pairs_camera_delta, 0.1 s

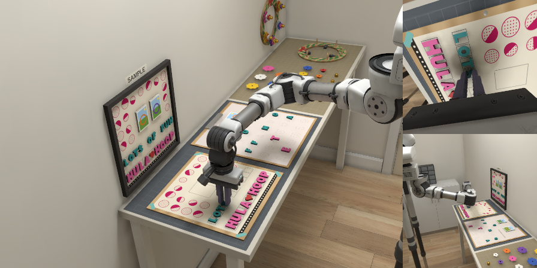R 70 201 1362, 7 84 54, -88 -20 43, 12. Base. Camera 929, -7 -84 -54

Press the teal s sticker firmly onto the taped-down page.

position x=+2 y=-15 z=-2 rotation rx=+0.0 ry=+0.0 rz=+0.1 grip=+25 | base forward=+0 left=+0 turn_left=+0.0
